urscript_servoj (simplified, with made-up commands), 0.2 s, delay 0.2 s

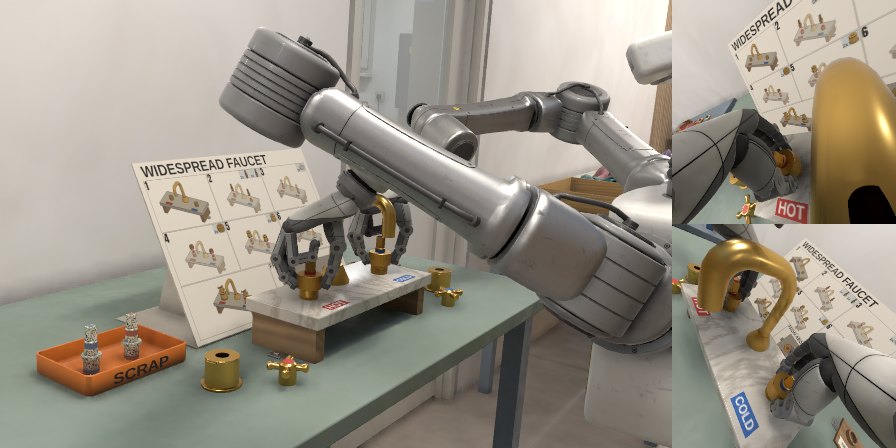R joints 102 67 -87 113 -93 53 -139, 558 -99 105, -1 0 -100, 85 53 -1, 32, tips 15 26 134, 26 75 135, 6 74 134, -11 44 66. L joints 111 52 -90 111 -101 91 -69, 557 106 106, 0 0 -100, -85 -52 0, 32, tips 14 -26 134, 25 -74 135, 7 -74 135, -11 -43 67. Torso joints 556. Base. Camera -112 996 428, 56 -80 -21, -81 -58 5
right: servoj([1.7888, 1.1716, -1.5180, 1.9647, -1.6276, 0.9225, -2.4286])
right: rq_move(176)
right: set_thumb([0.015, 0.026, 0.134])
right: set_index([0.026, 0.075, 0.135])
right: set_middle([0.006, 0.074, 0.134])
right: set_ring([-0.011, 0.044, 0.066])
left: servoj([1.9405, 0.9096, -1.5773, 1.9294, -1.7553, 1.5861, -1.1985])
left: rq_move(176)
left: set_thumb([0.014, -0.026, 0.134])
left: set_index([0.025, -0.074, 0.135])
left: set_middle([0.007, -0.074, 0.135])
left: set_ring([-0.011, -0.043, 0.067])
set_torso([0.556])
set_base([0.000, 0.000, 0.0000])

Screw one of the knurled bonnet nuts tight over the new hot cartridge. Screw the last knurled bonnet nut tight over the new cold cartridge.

right: servoj([1.9732, 0.9334, -1.6145, 1.9505, -1.7660, 1.4525, -1.3496])
right: rq_move(213)
right: set_thumb([0.016, 0.043, 0.130])
right: set_index([0.025, 0.065, 0.133])
right: set_middle([0.006, 0.068, 0.132])
right: set_ring([-0.011, 0.046, 0.061])
left: servoj([1.8070, 1.1666, -1.5008, 2.0101, -1.7391, 1.0409, -2.1494])
left: rq_move(214)
left: set_thumb([0.015, -0.043, 0.130])
left: set_index([0.024, -0.066, 0.133])
left: set_middle([0.007, -0.065, 0.132])
left: set_ring([-0.011, -0.044, 0.062])
set_torso([0.554])
set_base([0.000, 0.000, -0.0005])
